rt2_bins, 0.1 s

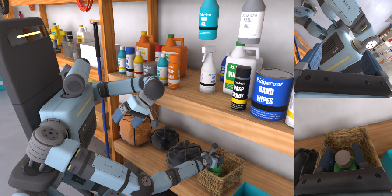R 835 87 775, 73 64 -25, 66 -75 0, 45. L 360 -226 1180, -66 -1 -75, -60 -59 54, 94. Camera 478 -1024 1597, -4 93 -37, 100 3 -2

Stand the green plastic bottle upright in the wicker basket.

0 128 128 125 128 128 128 160 128 128 128 128 128 128 0
